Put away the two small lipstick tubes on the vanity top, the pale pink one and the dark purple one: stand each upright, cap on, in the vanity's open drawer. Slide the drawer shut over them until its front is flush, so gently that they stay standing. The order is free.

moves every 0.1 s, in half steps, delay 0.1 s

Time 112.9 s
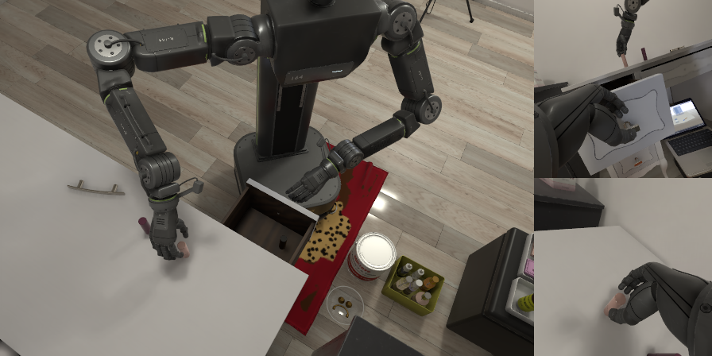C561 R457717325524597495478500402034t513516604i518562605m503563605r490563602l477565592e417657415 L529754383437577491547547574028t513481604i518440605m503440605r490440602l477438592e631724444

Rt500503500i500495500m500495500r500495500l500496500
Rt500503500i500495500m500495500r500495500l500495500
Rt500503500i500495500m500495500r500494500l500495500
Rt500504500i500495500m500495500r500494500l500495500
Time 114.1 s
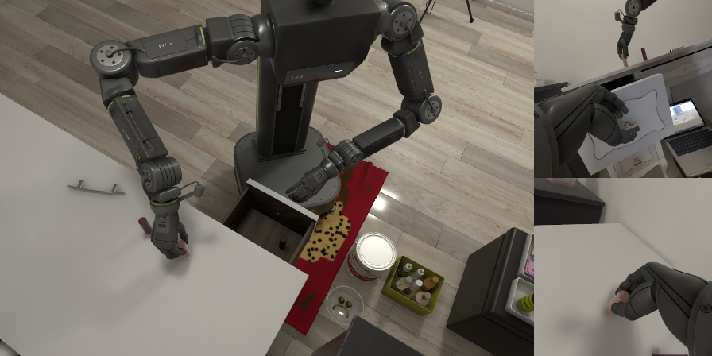C561 R457720325523597495479500402013t513526604i518550606m503552606r490545602l476547592e417662416 L529754383437577491547547574028t513481604i518440605m503440605r490440602l477438592e631724444

R511460506m500494498
R511460506i499492498
R508468507m501494498
R504480506t501511497
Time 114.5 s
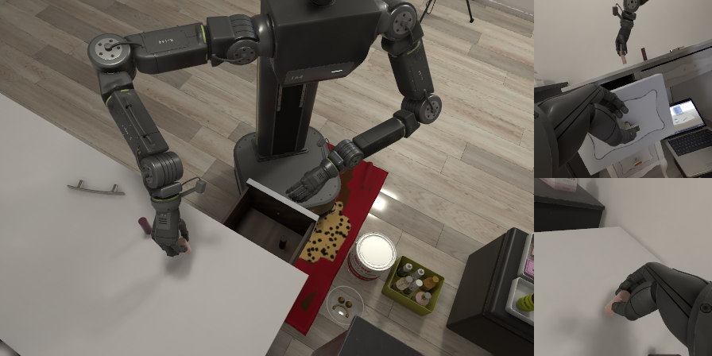C561 R458714325523597495478500402012t513526604i518549606m503551605r490544602l476545592e417657415 L529754383437577491547547574028t513481604i518440605m503440605r490440602l477438592e631724444

hold
Rt501512497
hold
hold
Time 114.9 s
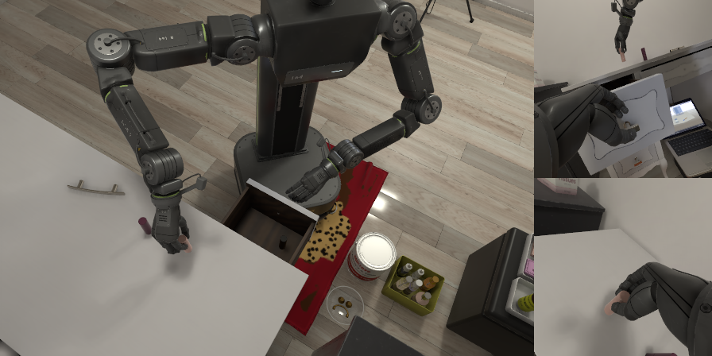C561 R459712326523597495479500402012t513526604i518549605m503551605r490543602l476545592e417654416 L529754383437577491547547574028t513481604i518440605m503440605r490440602l477438592e631724444

Re497520503
Re497534503
Re494542506
R501498503
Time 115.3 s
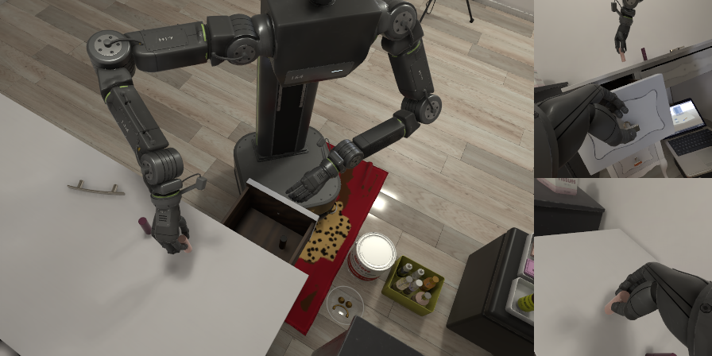C561 R459712326523597495478500402011t513526604i518549605m503551606r490543602l476545592e417656416 L529754383437577491547547574028t513481604i518440605m503440605r490440602l477438592e631724444

hold
Re500518500 Le498500499
hold
hold
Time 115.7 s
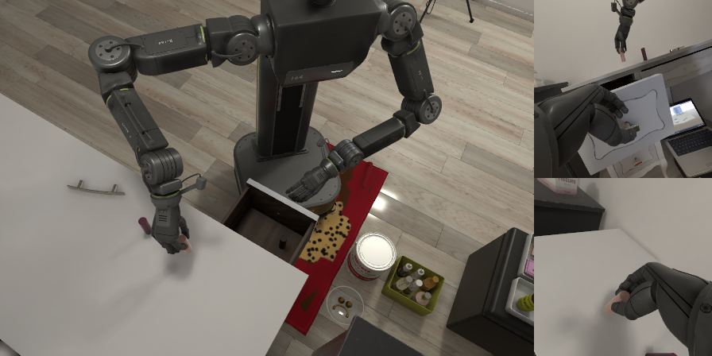C561 R459712326523597495478500402011t513526604i518549605m503551606r490543602l476545592e417660416 L529754383437577491547547574028t513481604i518440605m503440605r490440602l477438592e631724444

hold
hold
hold
Re499504497
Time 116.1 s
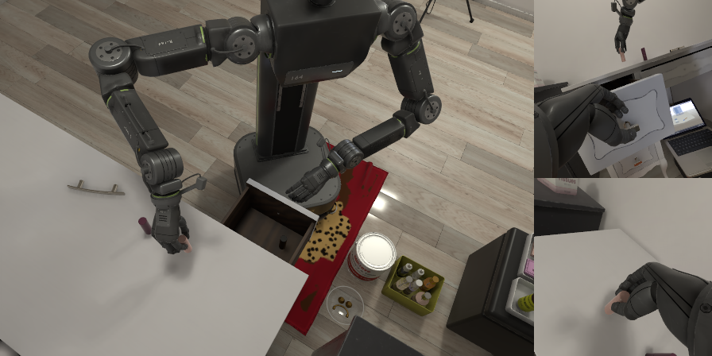C561 R459712326523597495479500402011t513526604i518549605m503551606r490543602l476545592e417661417 L529754383437577491547547574028t513481604i518440605m503440605r490440602l477438592e631724444

hold
hold
Re499504497
hold
R503498503
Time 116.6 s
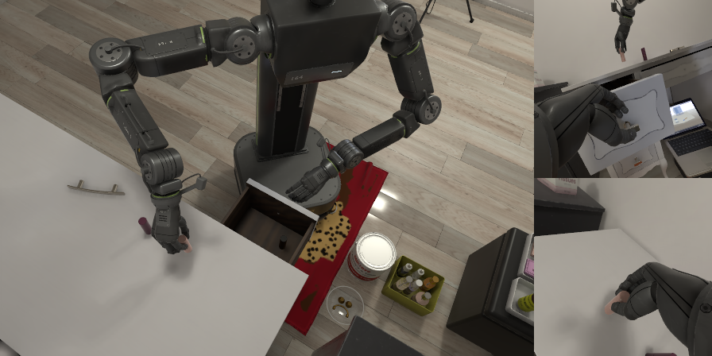C561 R459712326523597495479500402011t513526604i518549605m503551606r490543602l476545592e417661417 L529754383437577491547547574028t513481604i518440605m503440605r490440602l477438592e631725444

R514498507500502500500
R530498512500506500500
R558498522500510500500e505526485
R586498532499516502500e512540470
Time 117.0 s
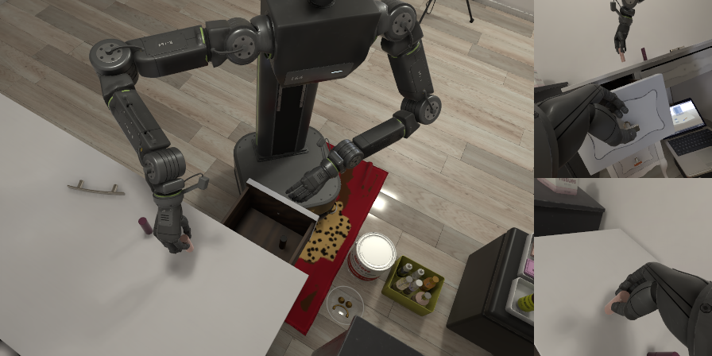C561 R460712326523597495478500402011t513526604i518549605m503551606r490543602l476545592e417662416 L529754383437577491547547574028t513481604i518440605m503440605r490440602l477438592e631725444

R611498541499520502500e523548451
R627496544499522502500e534538431
R634494547499524502500e545516414
R636494547501524503500e557484397
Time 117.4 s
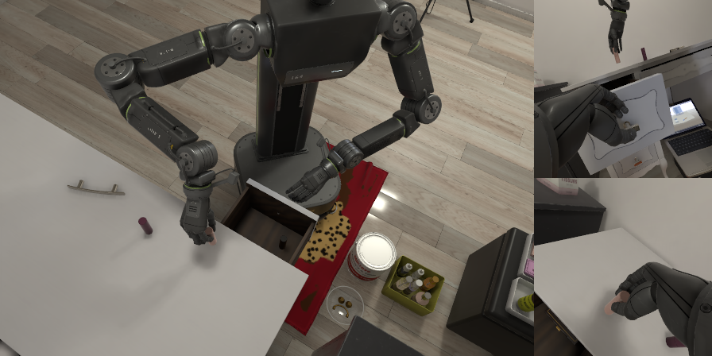C561 R476713332522597493467500406011t513526604i518549605m503551606r490543602l476545592e419669410 L529754384437577491547547574028t513481604i518440605m503440605r490440602l477438592e631724444

R630502545501522503500e573440388
R618510543501520503500e591380385 Le500500500
R595532537501518504500e599372397
R570560531501518504500e605410412
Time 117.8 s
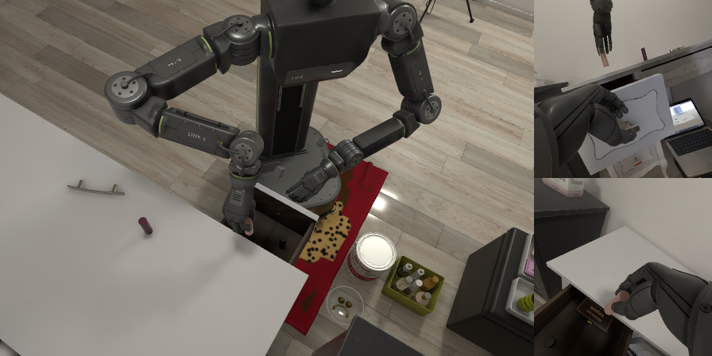C561 R500714339521597491456501410011t513526604i518549605m503551606r490543602l476545592e430663392 L529754383437577491547547574028t513481604i518440605m503440605r490440602l477438592e631724444

R543590521501514504500e585474432
R525614513e565524448
R513628506e547552461
R505632504e538572471
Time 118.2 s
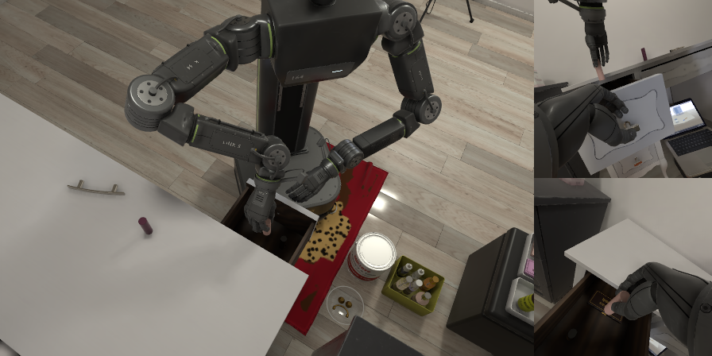C561 R509726342518598489449500414011t513526604i518549605m503551606r490543602l476545592e445654379 L529754384437577491547547574028t513481604i518440605m503440605r490440602l477438592e631724444

R501634503e535578478
R501634504e536582483
R499624504
R501610504e522578497
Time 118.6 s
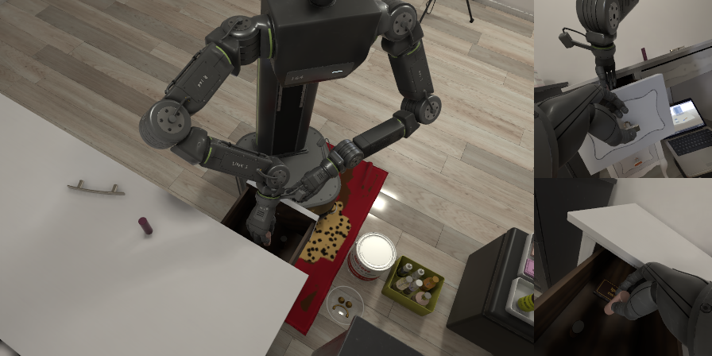C561 R510746342518598489448500414011t513526604i518549605m503551606r490543602l476545592e451665374 L529754383437577491547547574028t513481604i518440605m503440605r490440602l477438592e631724444

R499584504e513570505
R499558504e509550505
R499538502
R501528503t501511497i500494498
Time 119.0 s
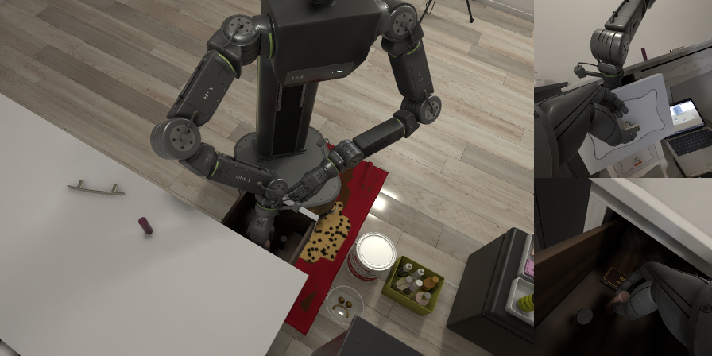C561 R510765343518598490449500414011t513526604i518549605m503551606r490543602l476545592e454677374 L529754383437577491547547574028t513481604i518440605m503440605r490440602l477438592e631724444

R500518500t500505499i500497499m500497499
R500506500t500499500i499500500m500501500
Ri500501500r500501500l500501500
R499498502t500499500i500502500m500502500r500502500l500502500
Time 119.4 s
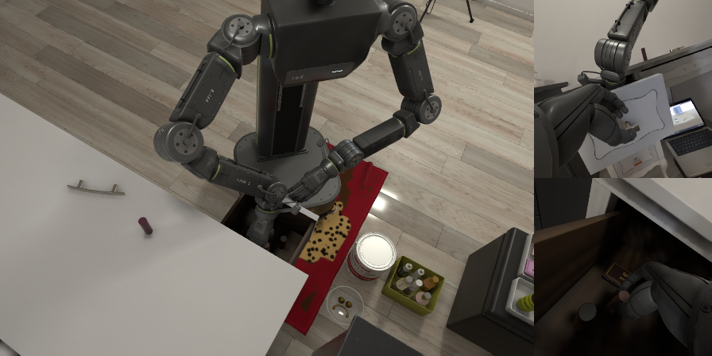C561 R510768342518598489449500414013t513525605i518549606m503551606r490543602l476545592e455679374 L529754383437577491547547574028t513481604i518440605m503440605r490440602l477438592e631724444

Rt500498500i500502500m500502500r500503500l500503500
Rt500497500i500504500m500503500r500504500l500504500
Rt500493500i500509500m500507500r500512500l500512500
Rt500495500l500512500
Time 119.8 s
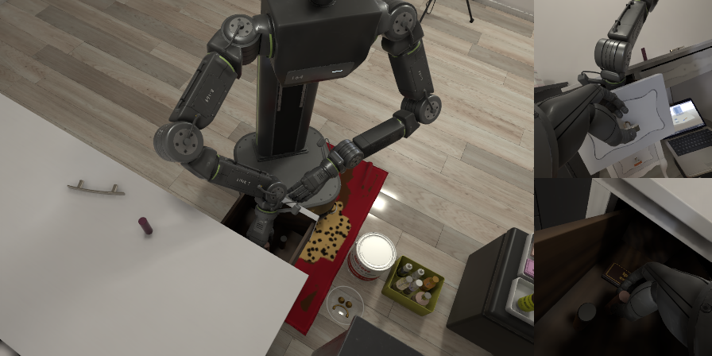C561 R510768342518598489449500414018t513523605i518552606m503554606r490546602l476548592e455679374 L529754383437577491547547574028t513481604i518440605m503440605r490440602l477438592e631724444

Rt500497500r500511500
Rr500507500l501506500
R501494503
R501484503t500498500i500503500m500503500r500504500l500505500
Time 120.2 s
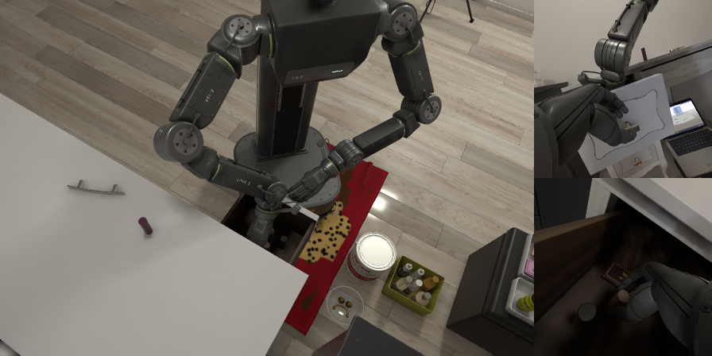C561 R510768342518598489449500414029t513518605i518560606m503560606r490558602l476559592e455679374 L529754383437577491547547574028t513481604i518440605m503440605r490440602l477438592e631724444

R500468500
R500446500
R499424502e480456502
R501396503e471438505
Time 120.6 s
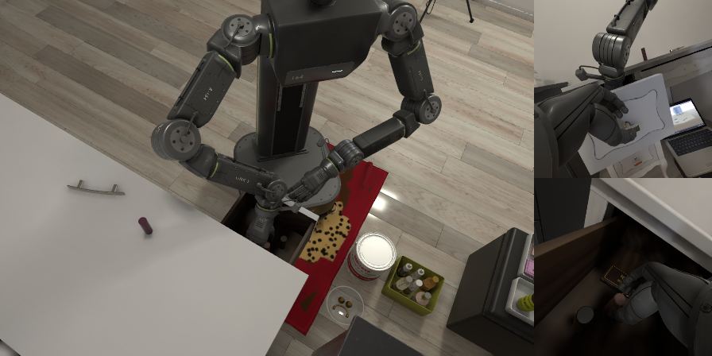C561 R510764342518598489449500414034t513516605i518563606m503563606r490563602l476565592e454677375 L529754383437577491547547574028t513481604i518440605m503440605r490440602l477438592e631724444

R501376503e467432510
R499364502e465432515
R499360502e466428518 Le500500500
R499356502e477414517
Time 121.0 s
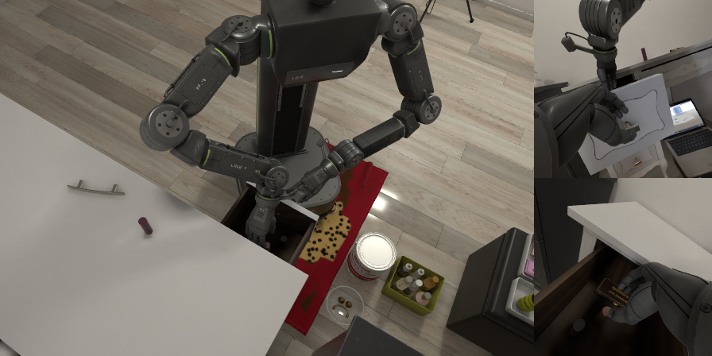C561 R510745342518598489448500414034t513516605i518563606m503563606r490563602l476565592e448667376 L529754383437577491547547574028t513481604i518440605m503440605r490440602l477438592e631724444

R492358504e472406524
R471368505e456418542
R443386506t500498500i500502500m500502500r500502500l500502500e431442565
R409416506500498500500t500495500i500505500m500505500r500505500l500505500e402482593
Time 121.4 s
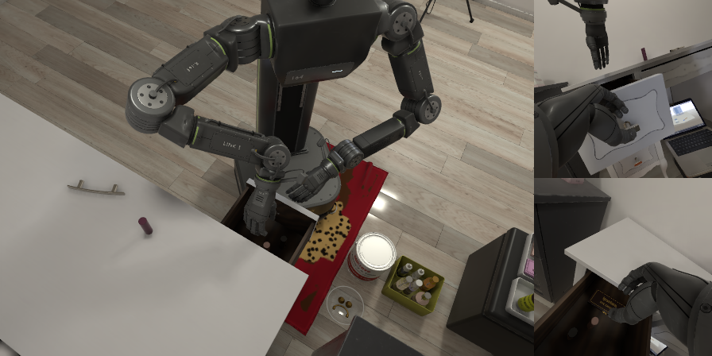C561 R508722342518598489449500414034t513516605i518563606m503563606r490563602l476565592e443653381 L529754383437577491547547574028t513481604i518440605m503440605r490440602l477438592e631724444

R383444508499496497500e388518620
R368468509
R363482512499496497500
R363490512
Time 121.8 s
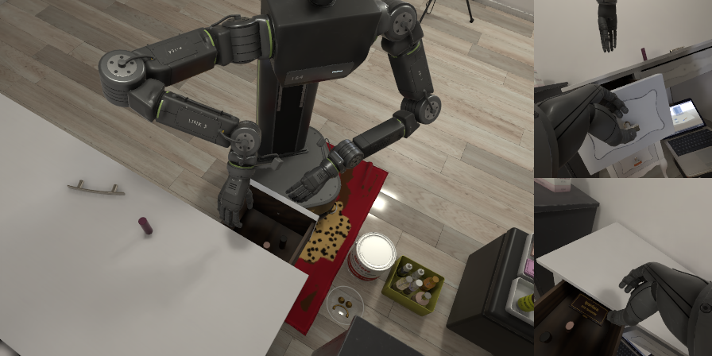C561 R493711343519598489450500414043t513512605i518567606m503567606r490567602l476569592e426653399 L529754384437577491547547574028t513481604i518440605m503440605r490440602l477438592e631725444

R361492511500496500500e441580645
R357492510e458566638
R356490511497496501500e477554627
R354490511e488550614
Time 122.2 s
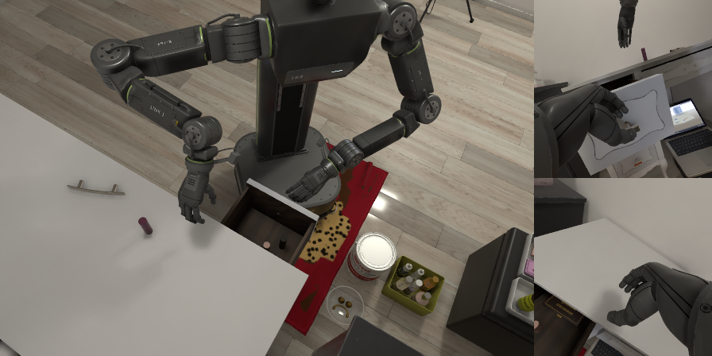C561 R468709345521597490452501412044t513512605i518568606m503568606r490568602l476570592e415666423 L529754383437577491547547574028t513481604i518440605m503440605r490440602l477438592e631724444

R357488510498498499500
R365490510498498499500
R378492509498496499500
R406494508
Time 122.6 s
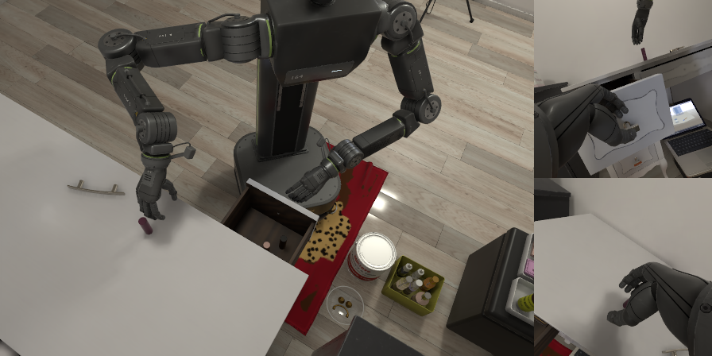C561 R444708347522597489453501411044t513511605i518568606m503568606r490568602l476570592e413674441 L529754384437577491547547574028t513481604i518440605m503440605r490440602l477438592e631724444

R434494507
R465496505
hold
hold
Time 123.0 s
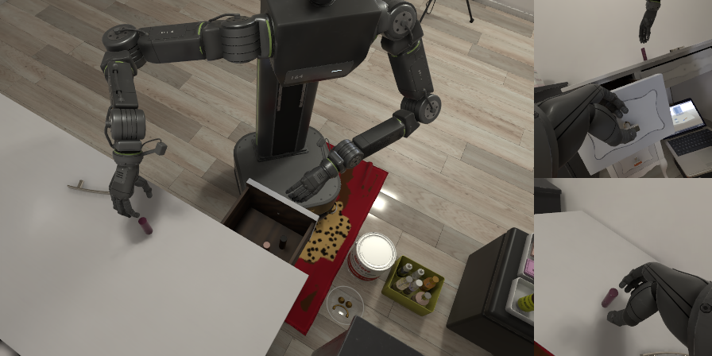C561 R431707348522597489455500411044t513511605i518568606m503568606r490568602l476570592e414675446 L529754383437577491547547574028t513481604i518440605m503440605r490440602l477438592e631724444

hold
Rt500502500m500499500r500499500
R502504494t500504500i500499500r500497500l500497500
R503512486t500508499i500497499m500497499e500502483
R504524472t500501500i500499500m500499500
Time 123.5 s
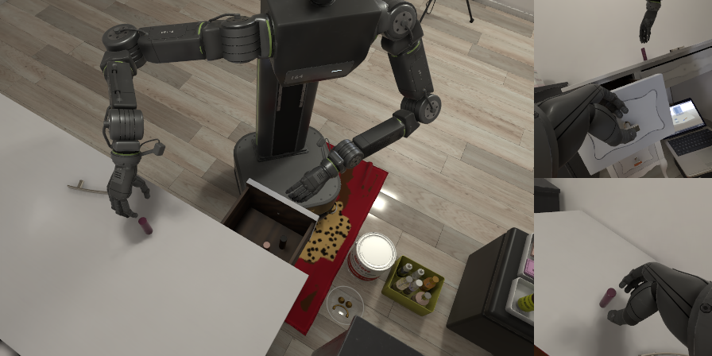C561 R430708347522597489455500411041t513514605i518567606m503567606r490566602l476568592e414675446 L529754384437577491547547574028t513481604i518440605m503440605r490440602l477438592e631724444

R504536463i500498500m500498500
R505544468
R505548479499500502500t500502500i500497500m500497500r500497500l501498500
R504542489t500505500i500495500m500494500r500495500l501496500
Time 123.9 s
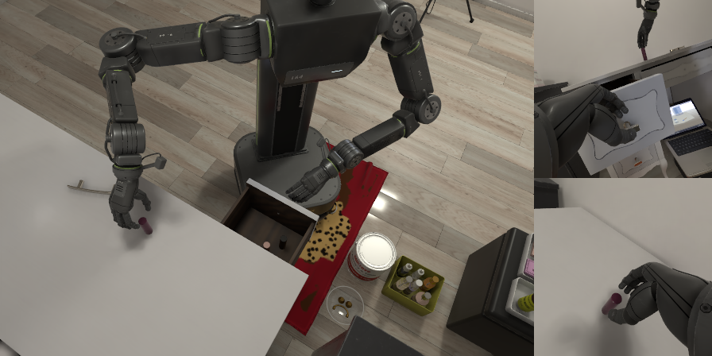C561 R431714341522597489455500411038t513515605i518565605m503565606r490565602l476567592e413674441 L529754383437577491547547574028t513481604i518440605m503440605r490440602l477438592e631724444

R503534497i500495500r500494500
R500520500t500505500i500495500m500494500r500494500l500496500
Rt500504500i500495500m500494500r500494500l500496500
Rt500504500i500495500m500494500r500494500
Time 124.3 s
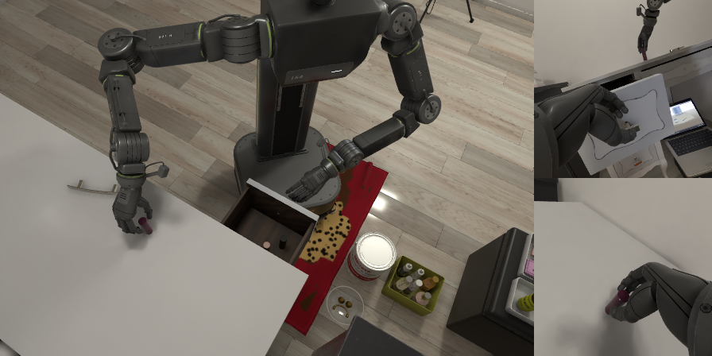C561 R431720340521597489455500411026t513520605i518559605m503558606r490558602l477562592e413673440 L529754383437577491547547574028t513481604i518440605m503440605r490440602l477438592e631724444

Rt500505500i500495500m500494500r500494500l500496500
Rt500505500i500495500m500494500r500494500l500496500
Rt500505500i500494500m500494500r500494500l500495500
Rt500500499i500494500m500499500r500494500l500495500
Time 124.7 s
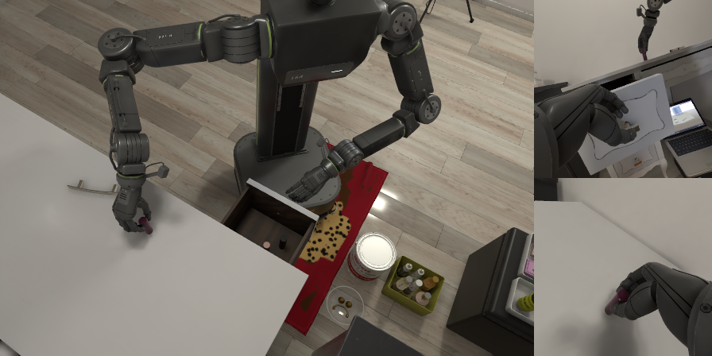C561 R431720340521597489455500411016t513524605i518554606m503552606r490551603l477557592e413673440 L529754383437577491547547574028t513481604i518440605m503440605r490440602l477438592e631724444

Rt500504499i500498500m500498499l500492500
Rt500510497i500498498m500497498l500492500
Rt501512497i499498498
R504492501i499496498
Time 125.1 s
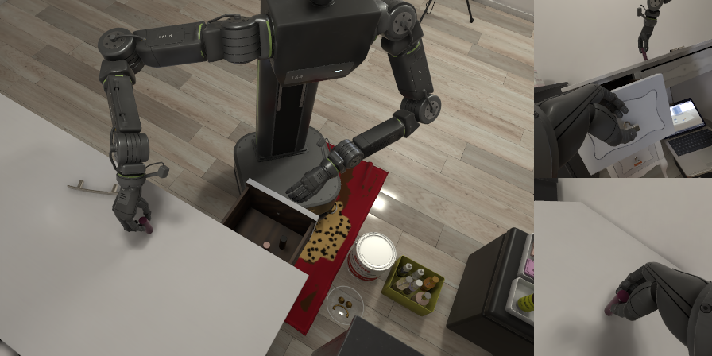C561 R431720340521597489455500411014t513525604i518552605m503551606r490546603l477549592e413673440 L529754383437577491547547574028t513481604i518440605m503440605r490440602l477438592e631724444

R506484502t500509498m501495498
R509470503t500508498i500495499
R511460504
R511462504e501504498
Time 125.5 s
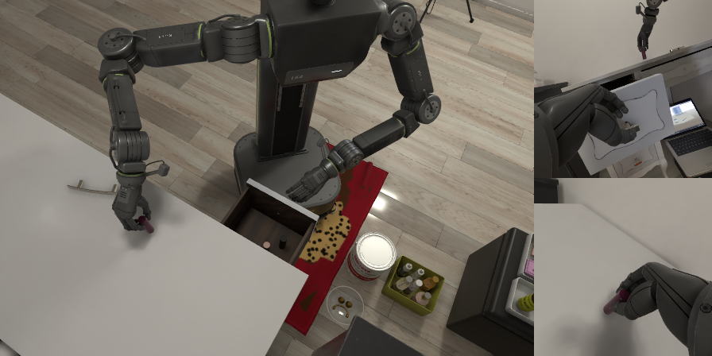C561 R431718340521597489455500411013t513526604i517552605m503552606r490546603l477547592e413673440 L529754383437577491547547574028t513481604i518440605m503440605r490440602l477438592e631724444

R509468503
R506480502
hold
hold
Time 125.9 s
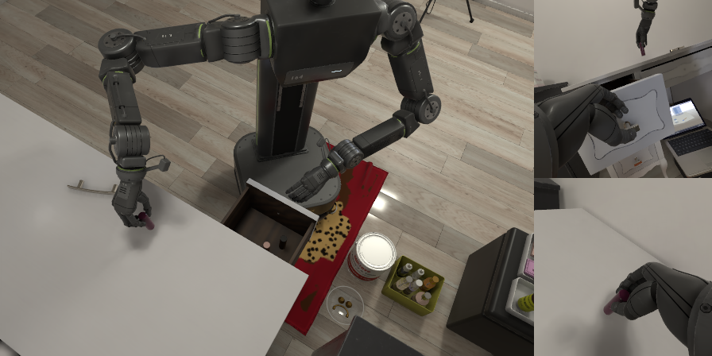C561 R433713341521597489455500411013t514526604i518552605m504552606r490546603l477547592e413673439 L529754383437577491547547574028t513481604i518440605m503440605r490440602l477438592e631724444

hold
hold
R516498503
R534498505500502500500
R564498510
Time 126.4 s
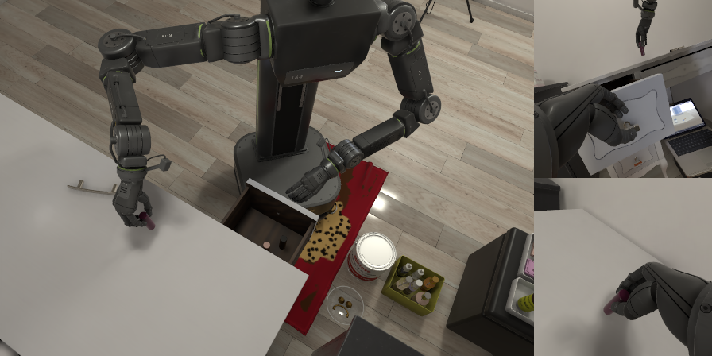C561 R434712341521597489455500411013t514526604i518552605m504552606r490546603l477547592e413673439 L529754383437577491547547574028t513481604i518440605m503440605r490440602l477438592e631724444

R592498515499504502500
R619498518501504503500
R633496519501504503500t499510497i500495498
R641498521501504503500t499511497i500494498m500494498
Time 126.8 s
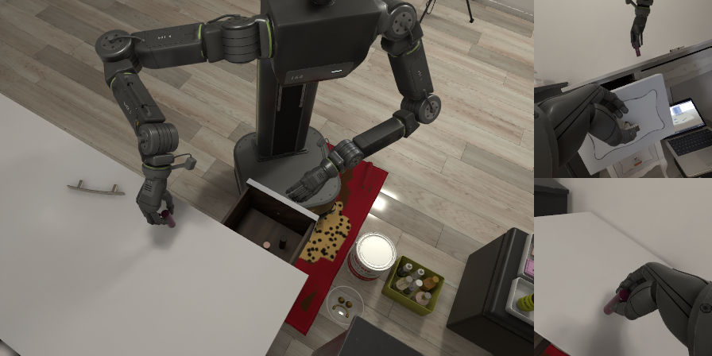C561 R449712342520597489453499412013t514526604i518552605m504552606r490546603l477547592e413671435 L529754384437577491547547574028t513481604i518440605m503440605r490440602l477438592e631724444

R643498522
R643498522499504502500t499512497
R643498522499504502500
R645506521e566432358
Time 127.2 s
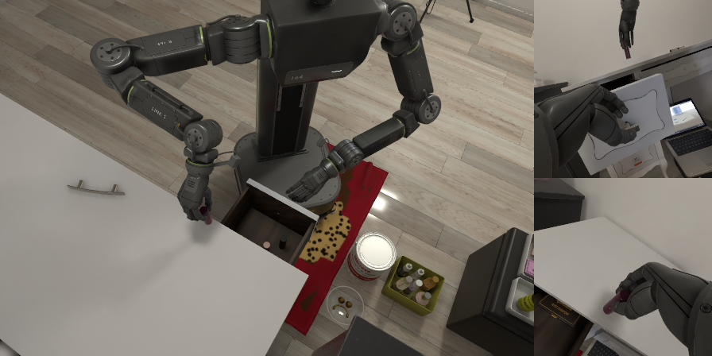C561 R470712345518598489451499413012t513527604i518551605m503552606r490546603l477547592e415665420 L529754383437577491547547574028t513481604i518440605m503440605r490440602l477438592e631725444

R641516521500504500500e590412351
R617542517501504503500e603422362
R588570514e597458385
R556600511e583504413
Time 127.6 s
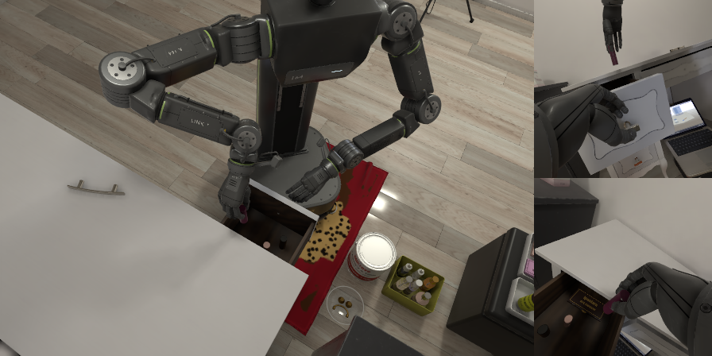C561 R495717348516598488449498414012t513527605i518551605m503552606r490546603l477547592e428653396 L529754383437577491547547574028t513481604i518440605m503440605r490440602l477438592e631724444

R532620507m501493497e565536434
R513630505e551554450
R505634504e538572463
R501634504e527592478 Le501500498
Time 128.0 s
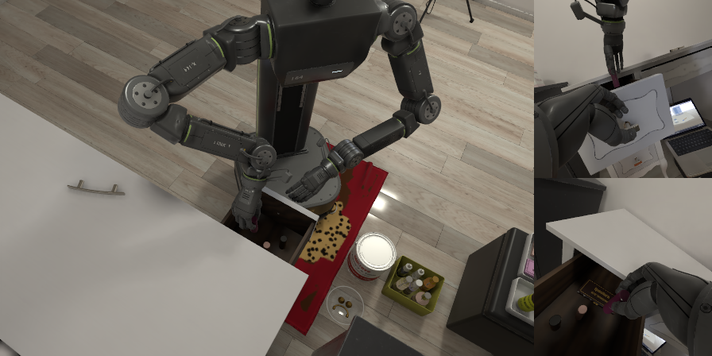C561 R500736348516598489448498414012t513527605i518551605m504552606r490546603l477547592e440655383 L529754383437577491547547574028t513481604i518440605m503440605r490440602l477438592e631725444

R501634504e521602488
R499620504e515600499
R499604504e516584501
R499576504e511562504
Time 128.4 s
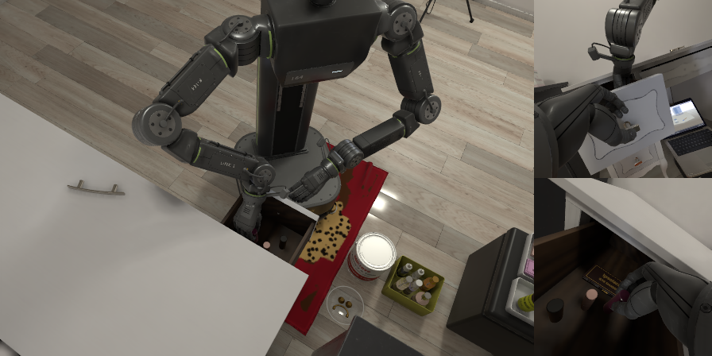C561 R500758348516598489449499414012t513527605i518551605m504552606r490546603l477547592e444670380 L529754383437577491547547574028t513481604i518440605m503440605r490440602l477438592e631725444

R499552502e507542505
R499534502e502532507
R497524501t500508497i499496499m500494497e502526507
Rt500503499i500499499m500498499
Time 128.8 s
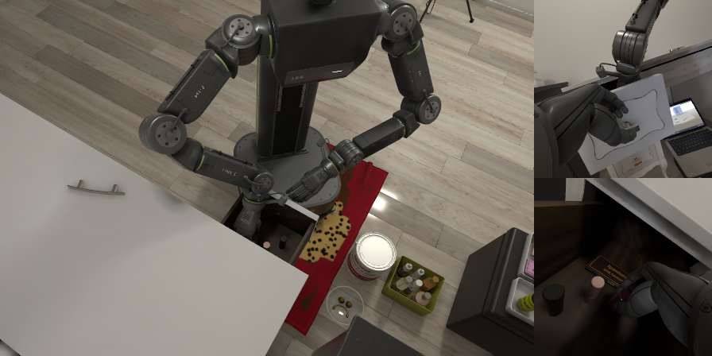C561 R500767349516598489449499414012t513527605i518551605m504552606r490546603l477547592e446679380 L529754383437577491547547574028t513481604i518440605m503440605r490440602l477438592e631725444

Rt500499500i500501500m500501500r500501500l500501500
R500498500t500499500i500502500m500502500r500502500l500502500
Rt500498500i500502500m500502500r500503500l500503500
Rt500498500i500503500m500503500r500503500l500503500
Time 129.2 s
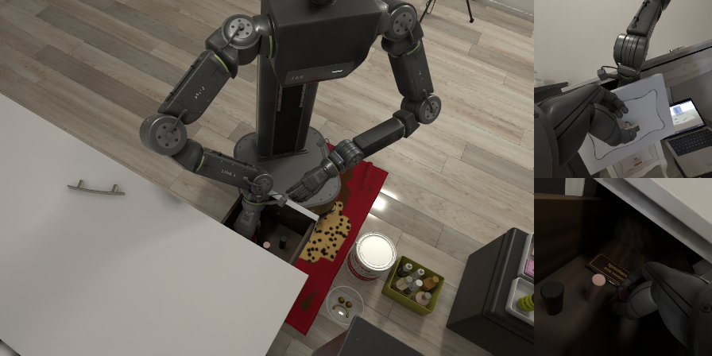C561 R500768348516598489449499414016t513525605i518553605m503554606r490547603l477548592e445681381 L529754384437577491547547574028t513481604i518440605m503440605r490440602l477438592e631725444

Rt500495500i500506500m500506500r500507500l500507500
R501498503t500494500i500506501m500507500r500510500l500510500
Ri499504500m500504499r500511500
Rl500508500
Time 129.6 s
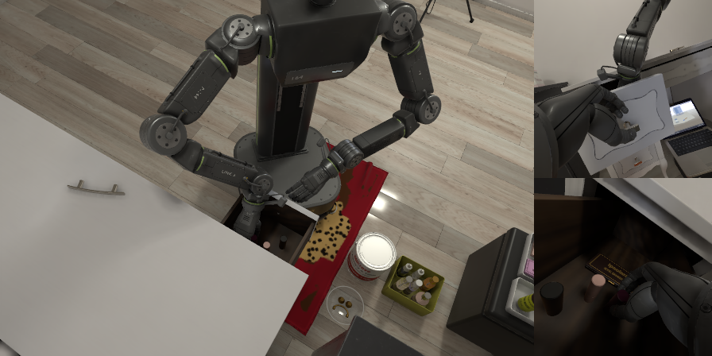C561 R500768348516598489449499414027t513520605i518559605m503560606r490555603l477557592e445681381 L529754383437577491547547574028t513481604i518440605m503440605r490440602l477438592e631725444

hold
R499492502t500497500i500503500m500502500r500503500l500505500 L500502500
R499480502 L499508496
R500460500m500502500 L498518487
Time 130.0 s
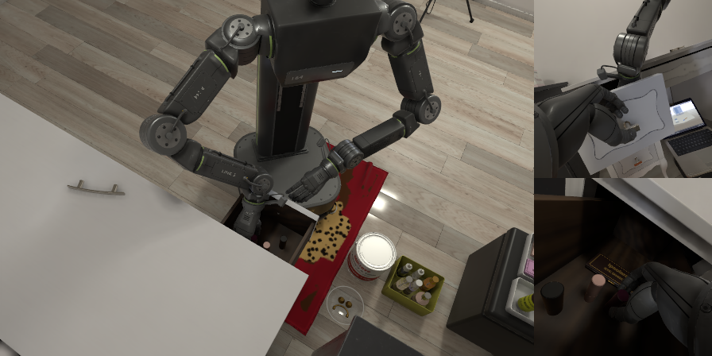C561 R500768348516598489449499414031t513517605i518561605m503561605r489562603l477563592e445681381 L529754383437577491547547574028t513481604i518440605m503440605r490440602l477438592e631725444

R502442501 L497528478
R501418503 L496532475
R499396502e470448513 L492532480
R501378503e469440515 L488528487t500496500i500505500m500505500r500505500l500505500
